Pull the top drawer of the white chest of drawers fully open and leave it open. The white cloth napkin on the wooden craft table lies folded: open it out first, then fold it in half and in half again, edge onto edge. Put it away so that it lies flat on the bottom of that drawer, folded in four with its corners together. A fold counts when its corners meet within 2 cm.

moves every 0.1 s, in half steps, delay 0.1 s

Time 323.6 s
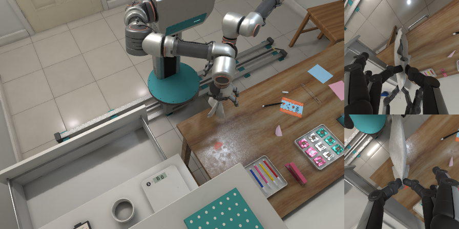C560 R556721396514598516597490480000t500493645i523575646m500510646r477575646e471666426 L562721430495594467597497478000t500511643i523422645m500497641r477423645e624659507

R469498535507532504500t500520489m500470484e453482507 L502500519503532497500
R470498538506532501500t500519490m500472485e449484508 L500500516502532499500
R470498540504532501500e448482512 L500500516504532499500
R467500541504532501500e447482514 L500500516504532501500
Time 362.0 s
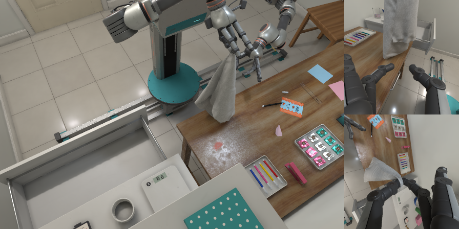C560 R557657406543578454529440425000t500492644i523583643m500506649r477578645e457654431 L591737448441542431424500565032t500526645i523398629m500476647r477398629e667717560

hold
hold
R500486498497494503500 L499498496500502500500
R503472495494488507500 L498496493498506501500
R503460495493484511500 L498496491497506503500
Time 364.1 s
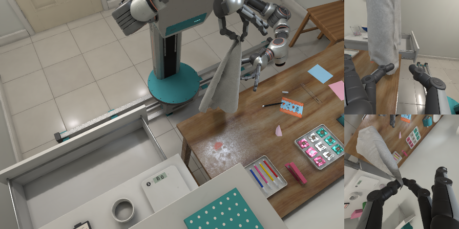C560 R558641402545579459586448495000t500493644i523583643m500506649r477578645e466649435 L586729435416524450449499586032t500526645i523398629m500476647r477398629e659734542

R501498496488474514500e501496502 L497494489497506503500
R500498498489474512500 L496494491497506503500
R500498500489476512500 L496494491497506503500
R500500498489480512500 L496496491497506503500
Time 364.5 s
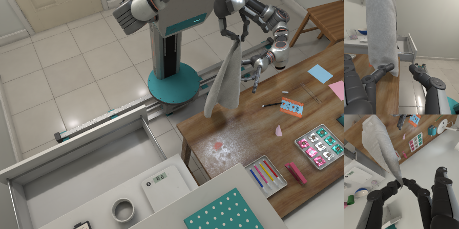C560 R559640402545580461589457516000t500493644i523583643m500506649r477578645e467648436 L585728433413520455454500589032t500526645i523398629m500476647r477398629e657735538

R502498499489482510500 L496498491499506504500
R502498499492484508500 L498496493500506502500
R500498498494486507500 L498494493
R500500500495490505500 L497496495498502501500
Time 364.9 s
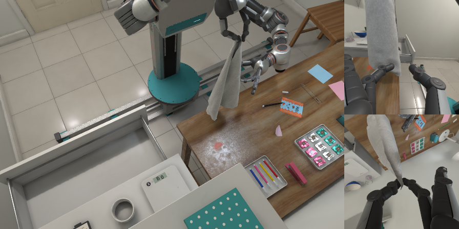C560 R559640401545581461589465531000t500493644i523583643m500506649r477578645e468648436 L584727431411518458458500591032t500526645i523398629m500476647r477398629e655736535

R500500500497492503500 L499498498500502502500
L500500498
R500500500500498502500
hold
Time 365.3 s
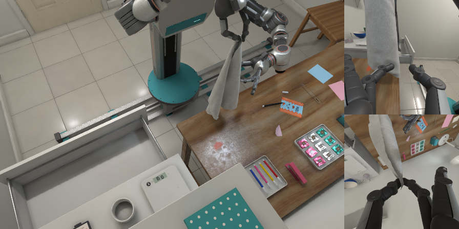C560 R559640401545581462588468536000t500493644i523583643m500505649r477578645e468649436 L584726430410517459459499591032t500526645i523398629m500476647r477398629e654737533

hold
hold
hold
hold
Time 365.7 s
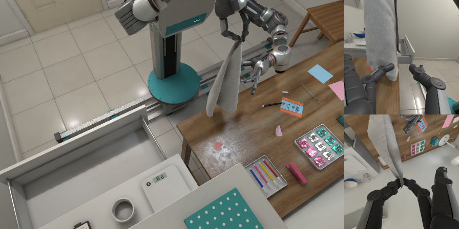C560 R559640401545581462588469536000t500493644i523583643m500505649r477578645e468649436 L584726430410517459458500591032t500526645i523398629m500476647r477398629e654737533

hold
hold
hold
hold
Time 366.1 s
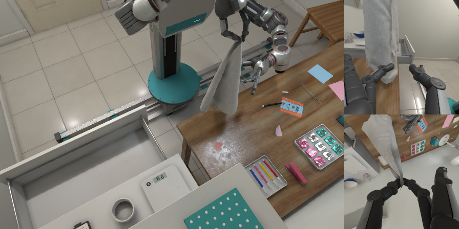C560 R559640401545581462588469536000t500493644i523583643m500505649r477578645e468649436 L584726430410517459458500591032t500526645i523398629m500476647r477398629e654737533

hold
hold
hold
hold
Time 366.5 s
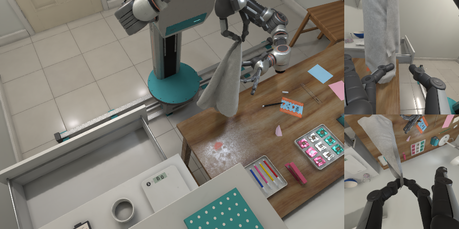C560 R559640401545581462588469536000t500493644i523583643m500505649r477578645e468649436 L584726430410517459458500591032t500526645i523398629m500476647r477398629e654737533

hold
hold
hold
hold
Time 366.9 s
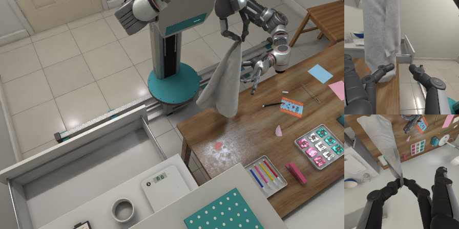C560 R559640401545581462588469536000t500493644i523583643m500505649r477578645e468649436 L584726430410517459458500591032t500526645i523398629m500476647r477398629e654737533

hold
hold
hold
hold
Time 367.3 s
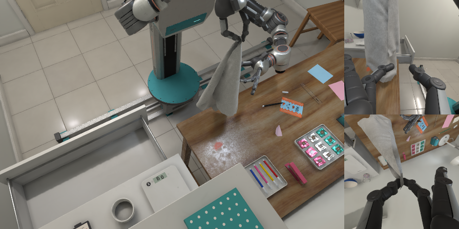C560 R559640401545581462588469536000t500493644i523583643m500505649r477578645e468649436 L584726430410517459458500591032t500526645i523398629m500476647r477398629e654737533

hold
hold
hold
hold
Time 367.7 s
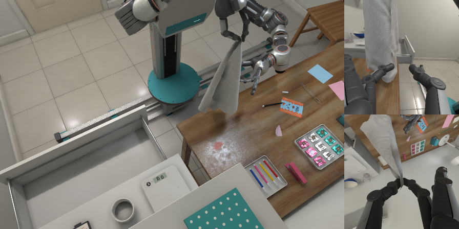C560 R559640401545581462588469536000t500493644i523583643m500505649r477578645e468649436 L584726430410517459458500591032t500526645i523398629m500476647r477398629e654737533

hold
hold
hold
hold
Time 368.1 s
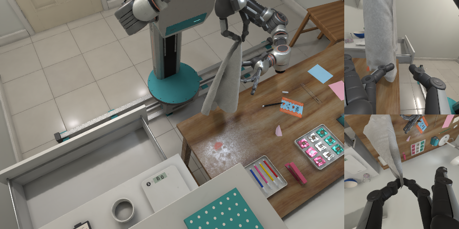C560 R559640401545581462588469536000t500493644i523583643m500505649r477578645e468649436 L584726430410517459458500591032t500526645i523398629m500476647r477398629e654737533

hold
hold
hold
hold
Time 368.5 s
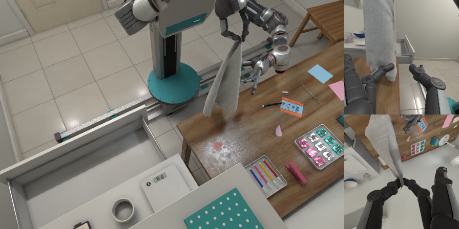C560 R559640401545581462588469536000t500493644i523583643m500505649r477578645e468649436 L584726430410517459458500591032t500526645i523398629m500476647r477398629e654737533

L493500496498492500500t500499500m500502500
L485502492498482501500t500496499m500506498
L482502491500476502500t500484495i500503502m500523491r500504503
L480502491500474500500t500498500i500500499m500502500r500499500
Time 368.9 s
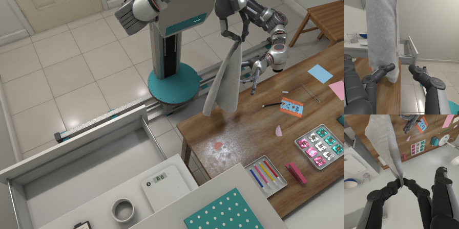C560 R559640401545581462588469536000t500493644i523583643m500505649r477578645e468649436 L582727429414517451451500587027t500524645i523398629m500479646r477398629e654738535

L478502488500472500500t500487496i500503502m500518494r500503502
L476502488500470502500t500504502i500498498m500490504r500498498
L476502488498470501500i500499499
L476502488498472501500i500498499
